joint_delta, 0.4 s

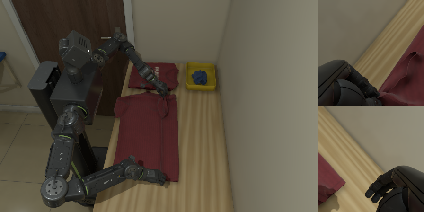R joints 99 89 -114 124 52 -39 43, 467 -340 133, 14 3 -99, 98 17 14, 31, tips 13 18 104, 18 61 105, 4 61 105, -10 62 102, -23 63 92. L joints 52 78 -73 129 34 -44 53, 462 246 96, 17 -5 -98, -94 30 -17, 0, tips 13 -34 104, 19 -43 106, 3 -37 104, -10 -38 102, -23 -40 92. Torso joints 708. Base. Camera 511 -841 1265, -4 65 -76, 100 7 1

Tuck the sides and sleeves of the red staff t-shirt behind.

R500500500500500500500499t500500500i500500500l500500500 L499508501503507511495500t506461473i496527485m502509494r500500500l499499500 B500500500
